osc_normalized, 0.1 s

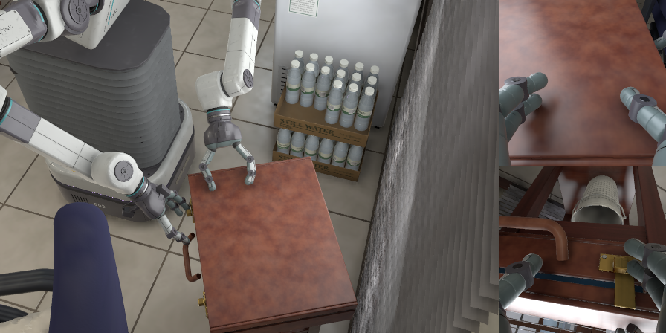R 506 -520 658, 55 9 -83, -44 88 -19, 81, tips 0 -49 145, 12 48 147, -12 51 146. L 589 -400 708, 41 -72 -56, -90 -43 -9, 74, tips 0 46 146, 12 -42 147, -12 -49 147. Camera 860 -1111 1784, -18 57 -80, 95 30 0

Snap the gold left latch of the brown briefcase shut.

[-0.004, 0.005, 0.001, 0.000, 0.015, -0.012, -0.31, 0.000, -0.025, -0.005, 0.000, 0.026, 0.000, 0.000, 0.015, -0.001, 0.000, 0.000, 0.000, 0.000, 0.000, 0.000, -0.15, 0.000, 0.000, 0.000, 0.000, -0.006, -0.001, 0.000, -0.012, 0.000]
